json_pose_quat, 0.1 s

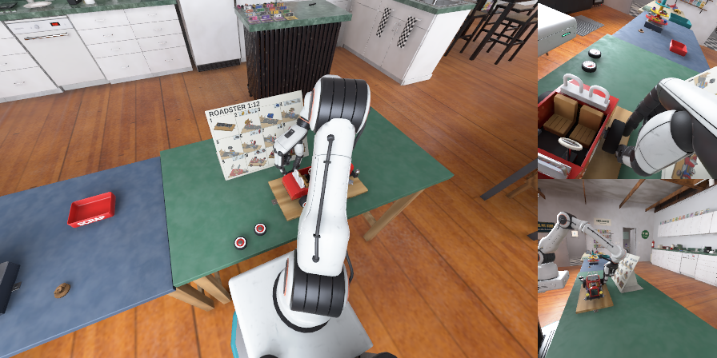R 499 -182 55, -29 1 -96, 3 100 0, 5, tips 19 48 176, 22 86 178, 8 62 106, -14 57 94, -30 56 85. Base. Camera 15 125 733, 56 -24 -79, -39 -92 0
{"arm": {"position": [0.499, -0.182, 0.055], "rotation": [0.145, -0.016, -0.989, -0.001], "gripper": 0.005, "thumb": [0.019, 0.048, 0.176], "index": [0.022, 0.086, 0.178], "middle": [0.008, 0.062, 0.106], "ring": [-0.014, 0.057, 0.094], "little": [-0.030, 0.056, 0.085]}, "base": [0.000, 0.000, 0.000]}

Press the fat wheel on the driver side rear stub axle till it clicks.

{"arm": {"position": [0.488, -0.181, 0.054], "rotation": [0.155, -0.012, -0.988, -0.003], "gripper": 0.009, "thumb": [0.023, 0.045, 0.176], "index": [0.023, 0.088, 0.178], "little": [-0.029, 0.056, 0.085]}}
